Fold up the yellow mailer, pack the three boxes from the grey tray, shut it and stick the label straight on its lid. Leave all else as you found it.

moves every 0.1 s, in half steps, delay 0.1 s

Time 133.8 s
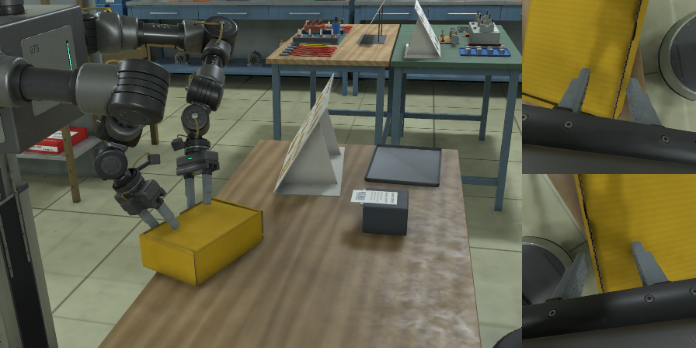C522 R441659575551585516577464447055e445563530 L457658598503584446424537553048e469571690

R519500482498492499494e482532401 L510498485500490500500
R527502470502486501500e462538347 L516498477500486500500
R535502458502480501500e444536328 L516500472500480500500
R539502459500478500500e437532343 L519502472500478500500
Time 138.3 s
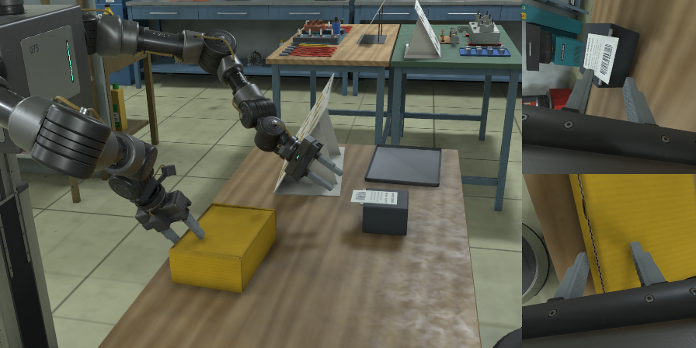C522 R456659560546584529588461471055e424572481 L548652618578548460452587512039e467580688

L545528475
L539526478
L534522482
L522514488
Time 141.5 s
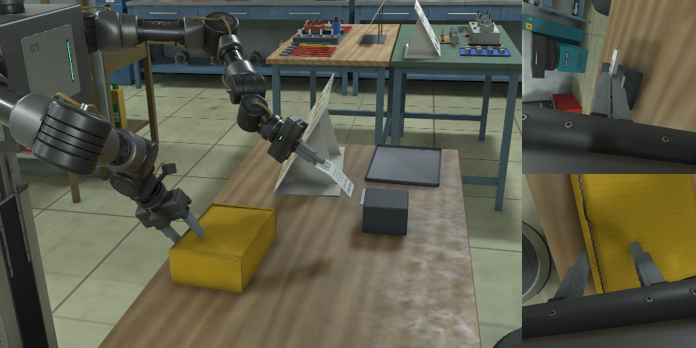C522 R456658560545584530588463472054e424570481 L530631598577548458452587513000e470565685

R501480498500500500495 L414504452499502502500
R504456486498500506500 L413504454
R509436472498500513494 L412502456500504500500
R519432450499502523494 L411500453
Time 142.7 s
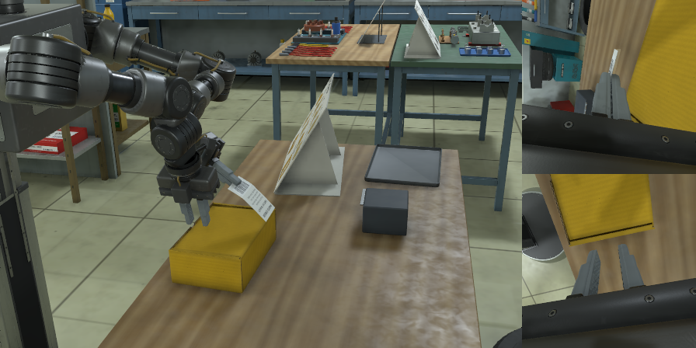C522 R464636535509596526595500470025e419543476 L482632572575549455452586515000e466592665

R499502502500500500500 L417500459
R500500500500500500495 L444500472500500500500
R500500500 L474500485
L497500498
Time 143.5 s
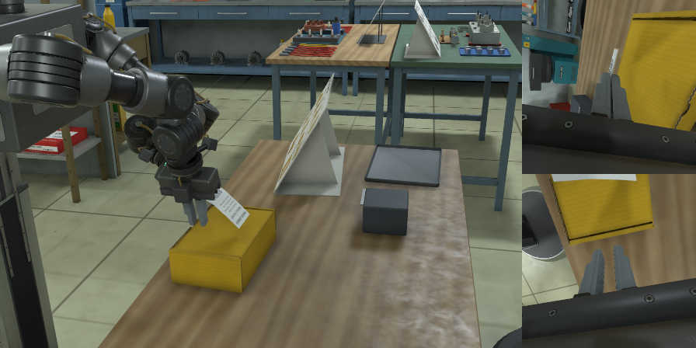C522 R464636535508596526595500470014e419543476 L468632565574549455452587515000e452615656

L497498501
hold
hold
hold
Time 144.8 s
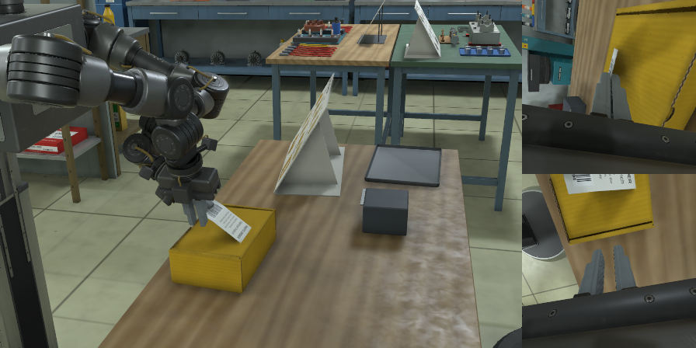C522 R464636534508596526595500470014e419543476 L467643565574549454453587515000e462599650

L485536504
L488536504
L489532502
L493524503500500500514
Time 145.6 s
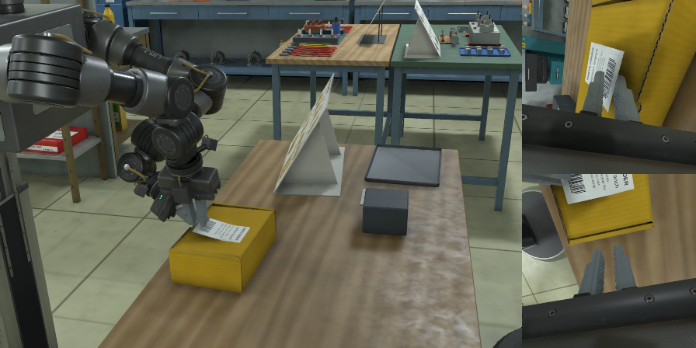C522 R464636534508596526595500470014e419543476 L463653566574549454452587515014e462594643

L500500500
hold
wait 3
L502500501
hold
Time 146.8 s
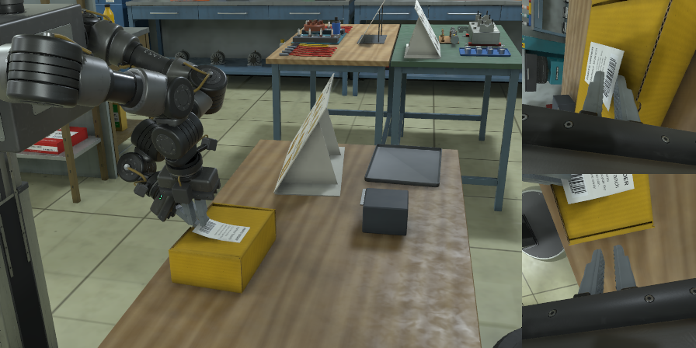C522 R464636534508596526595500470014e419543476 L463653567574549454452587515014e461596645

R526528577497500501500 L463480516
R534538604 L479462539
R536538608496502502500e568524596 L498448564500500500505
R534540604497502501500e559526595 L519444580
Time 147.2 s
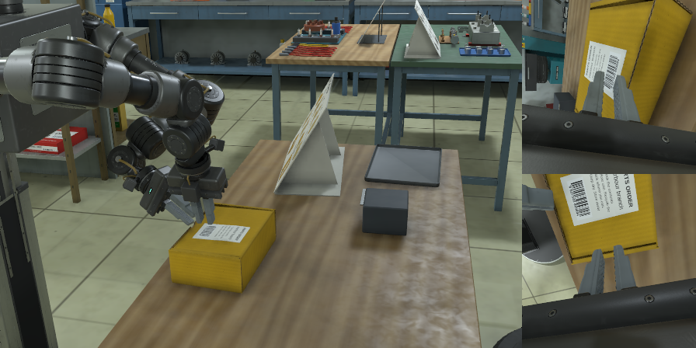C522 R469641548508597525595500470014e431548490 L457648572574549454452586516014e457608657

R531542595496502499500 L529448582498500499507
R522552568 L542458581
R513560538 L552464578501500498507
R505558511 L556470578
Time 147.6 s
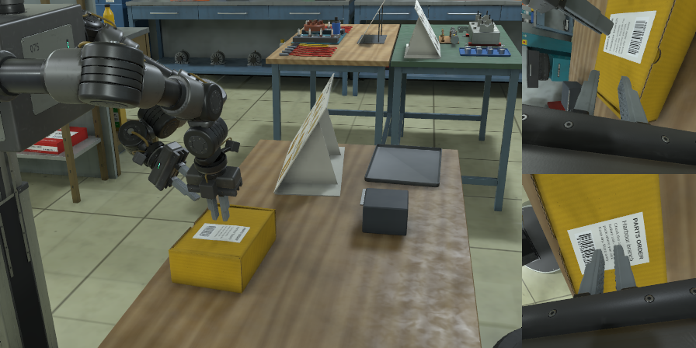C522 R474650565507597522595500469014e439555505 L463639588574549454452587515032e459605677

R502542501 L556472575500500500507e531412569
R498520499 L548474568e538398540
L542478559e539396507
L536486550e538398472
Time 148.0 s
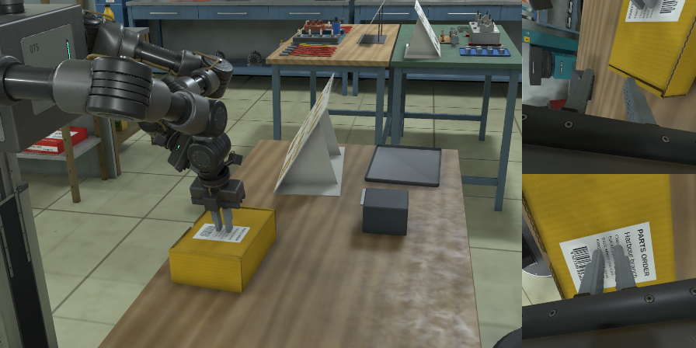C522 R475656566508597523595499469014e439558505 L472634600574548453453587515040e464592686

R498500499 L528492533
R498490499
R498482499
R499478502500500500540 L503502502
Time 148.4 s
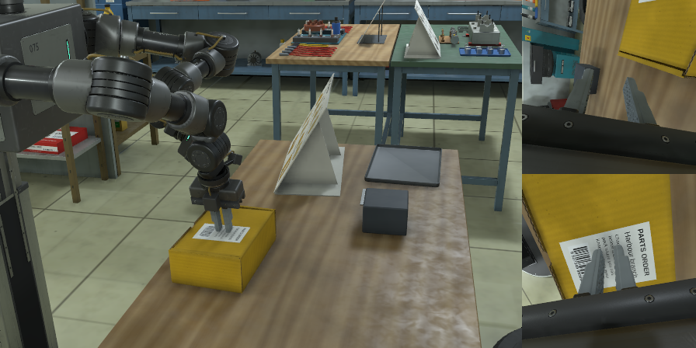C522 R475656565508597523595500469014e439557505 L477632607574549453452587515040e469578681

R497484501500500500540
R498492499500500500540
R501498498502500501540
R500500500502500501530
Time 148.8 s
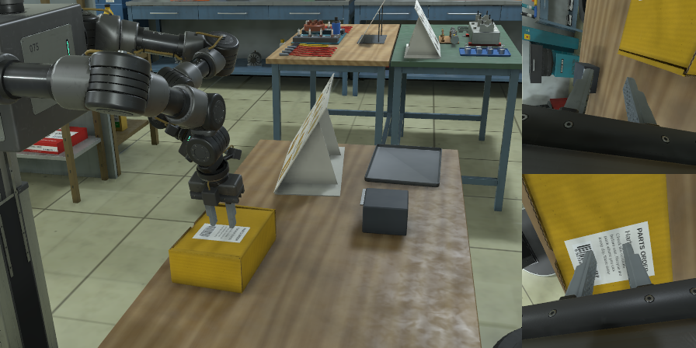C522 R474653565508597523595499469050e439556505 L477632607574549454452587515040e469577681

hold
hold
R500500500
hold
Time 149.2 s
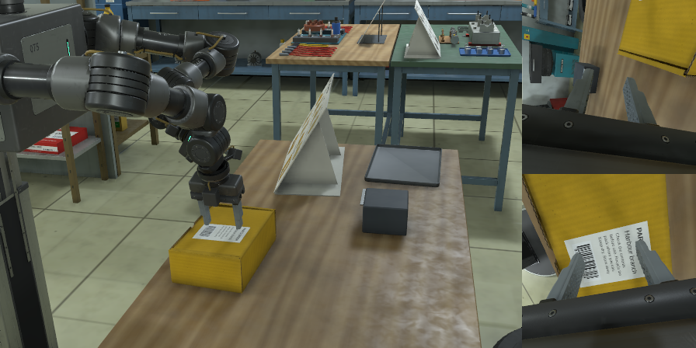C522 R474653566508597523595500469073e439556505 L477632607574549454452587515040e469577681

R500508500
R500516500
R500524500
R500524500
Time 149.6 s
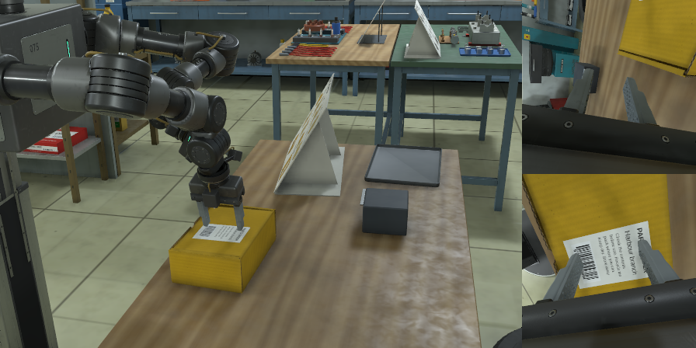C522 R475654566508597523595500469072e439557505 L477632607574549454452587515040e469577681

R500518500
hold
hold
hold
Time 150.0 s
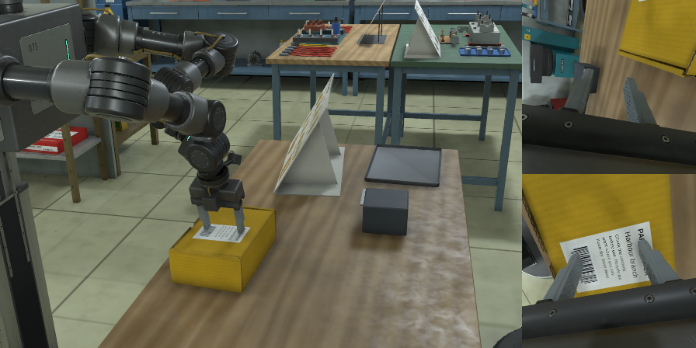C522 R475656566509597523595499469072e439558505 L477632607574549454452587515040e469577681

hold
R498508499
R498504499
R498502499
R498498499
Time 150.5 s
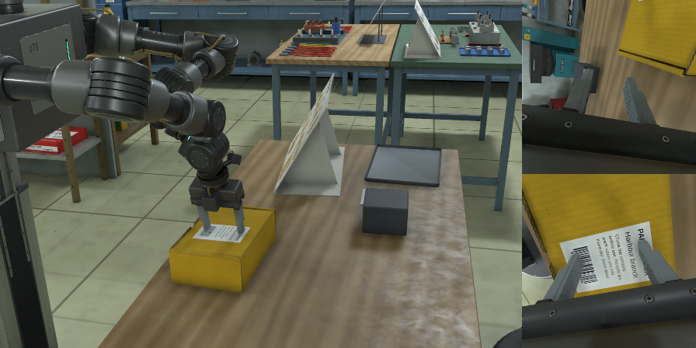C522 R475656566509597523595499469072e439558505 L477632607574549454452587515040e469577681

R498496499
R500492500499500502500
R500486500
R498476499
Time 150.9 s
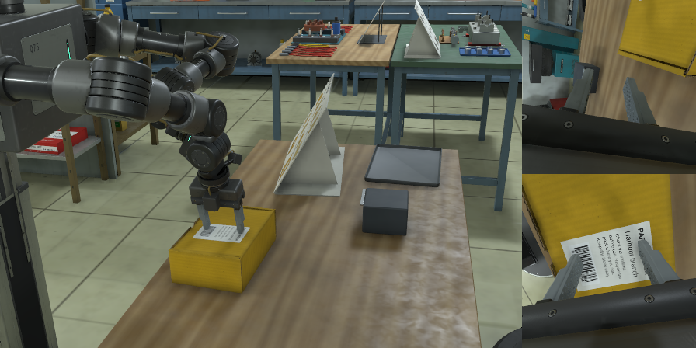C522 R475656565508597523595500469072e439558505 L477632607574549454452587515040e469577681

R493450488503500499500
R486426474504498498500
R470428444508498496500
R456452418509500494500
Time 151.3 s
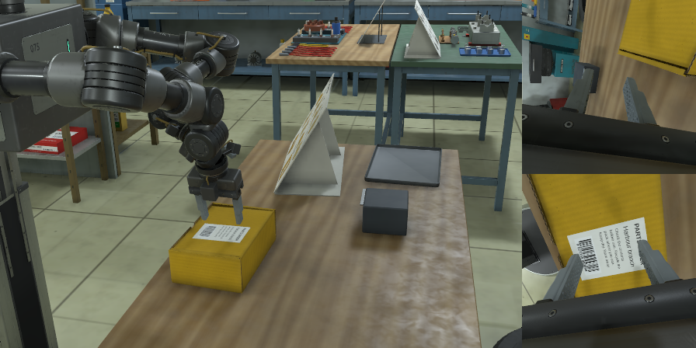C522 R473645562509597524595499469072e435550497 L477632607574549454452587515040e469577681

R448470401512500493500e425482385
R448476401512500493500
R448476401512500493500
R447476402512500493500
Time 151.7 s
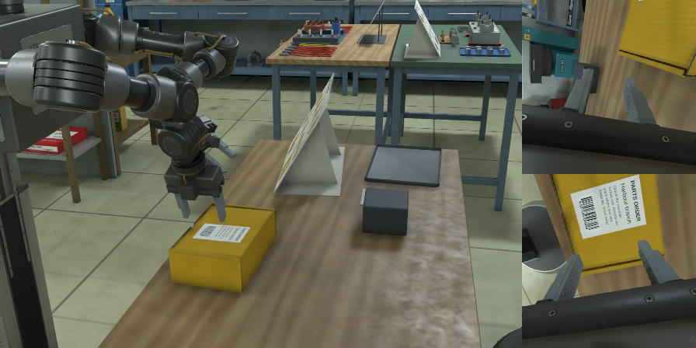C522 R464639544513594531595497469072e419547475 L477632607574549454452587515040e469578681

R447476402512498493500
R451478407512498493500
R467486437
R486494474
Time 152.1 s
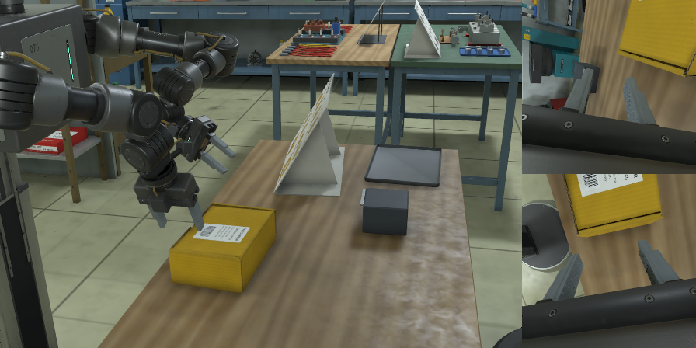C522 R454634526518591538595494469072e399548459 L477632607574549454452587515040e469578681

hold
hold
R502500501
hold
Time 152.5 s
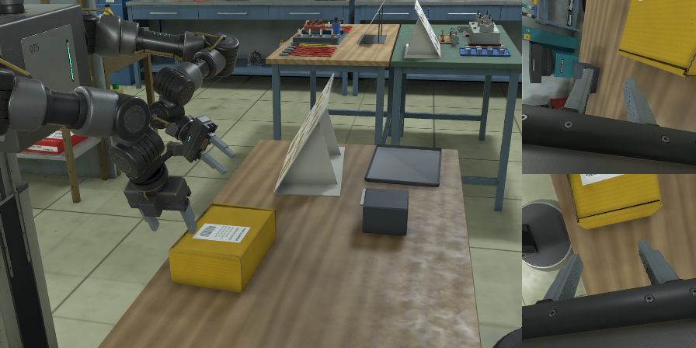C522 R454634525517591538595495470072e399548459 L477632607574549454452587515040e469578681

hold
R499500497
R499500497
hold
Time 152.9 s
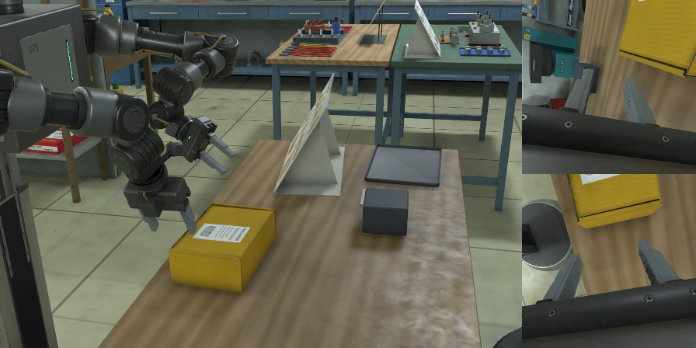C522 R453634524517591538595495470072e399548459 L477632607574549454452587515040e469578681

hold
hold
R513468509511500498509e492488497 L504480512500500500520e503464517
R527436521524500497518e484482494 L510462528500500500540e503440535
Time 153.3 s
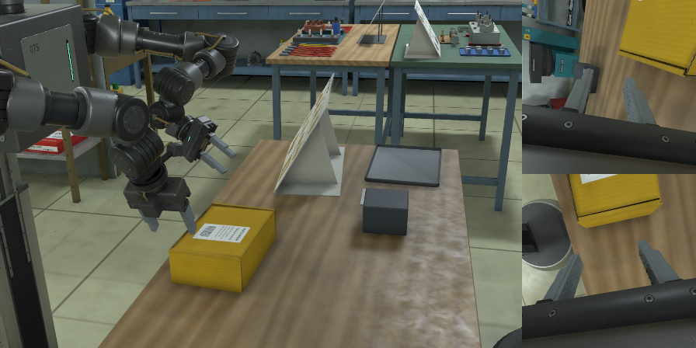C522 R453634524517591538595495470072e399548459 L477632607574549454452587515040e469578681

R537412527529500496500 L512446539e499430559
R534412528531498497522 L509448540500500500540e488446564
R537410527529498496500 L511446538500500500530e487454563
R535416523529498496500 L510450535e485464559
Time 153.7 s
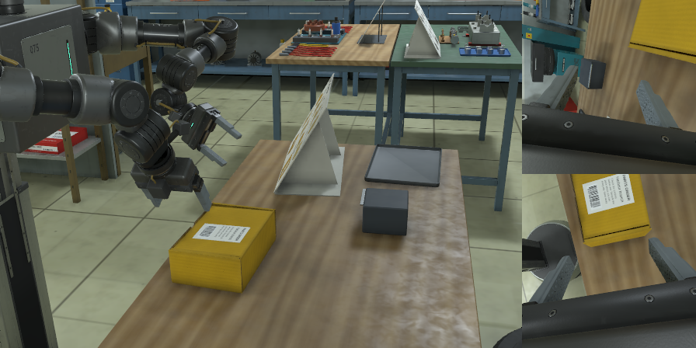C522 R459621528519583553595498469100e396544457 L479624613574549454452587515084e469567691

R523446516519498496500 L507466522e487480542
R510478507
R502496501
hold
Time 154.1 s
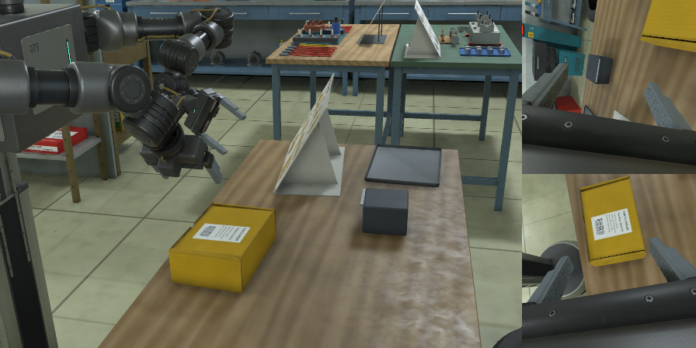C522 R464609532520575564595500470100e395543457 L480617618574549454452587515100e467562699

L500500500
hold
R499500502
R501500506
hold
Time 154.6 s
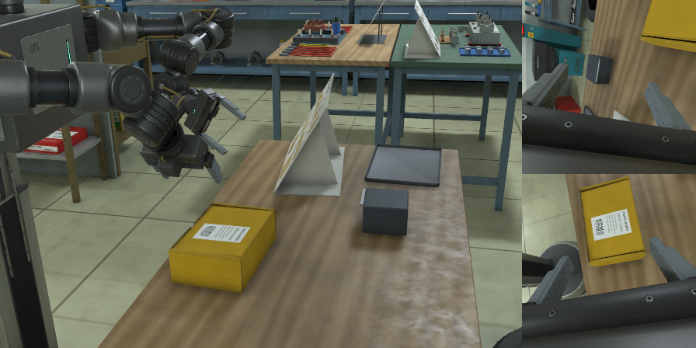C522 R464609531520574564595500470100e395543457 L480617618574549454452587515100e467562699

hold
hold
hold
hold
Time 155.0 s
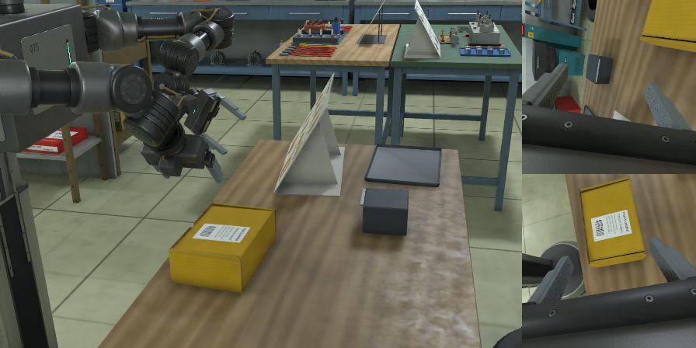C522 R464609532520574564595500470100e395543457 L481617618574549454452587515100e467562699

hold
hold
hold
hold
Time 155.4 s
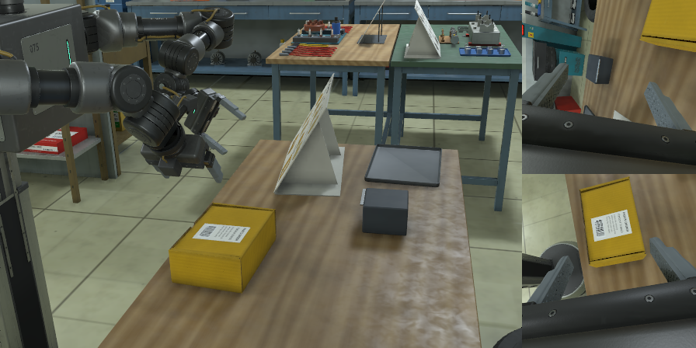C522 R464609532520574564595500470100e395543457 L480617618574549454452587515100e467562699

hold
hold
hold
hold
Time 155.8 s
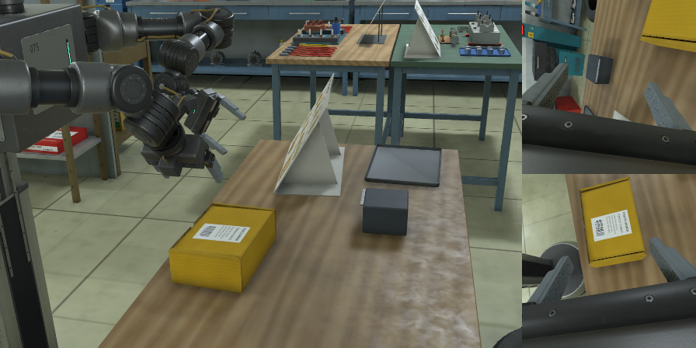C522 R464609532520574564595500470100e395543457 L481617618574549454452587515100e467562699

done
